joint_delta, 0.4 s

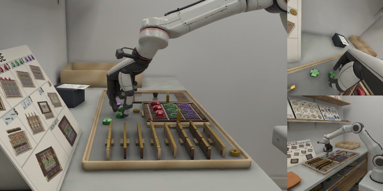R joints -6 31 81 -58 63 64, 767 -39 47, 1 -1 -100, 58 -81 2, 20, tips 22 37 177, 22 96 178, 9 62 106, -14 57 94, -31 55 85. Torso joints 373. Base. Camera 765 954 332, -7 -97 -23, -100 7 2

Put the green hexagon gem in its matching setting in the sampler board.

R500505509496487517499t500502500i500499500m500500500r500500499l500500500 B500500500
